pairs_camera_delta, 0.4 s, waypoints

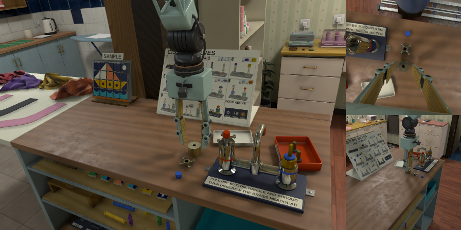R 71 81 872, 10 88 46, -88 -13 45, 64. Camera 1399, -10 -88 -46

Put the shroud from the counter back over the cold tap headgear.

position x=+2 y=+22 z=+11
